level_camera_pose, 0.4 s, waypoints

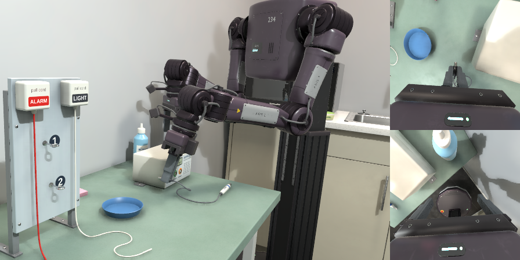R -58 231 1142, 0 100 0, -46 0 89, 110. L -52 288 837, -27 96 -10, 27 18 95, 9. Camera 1140, 1 19 98, 100 -7 0
R486558536500600500454500589110 L487572459473596490527518595009

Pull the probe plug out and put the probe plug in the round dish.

L471571441473596489495509599000
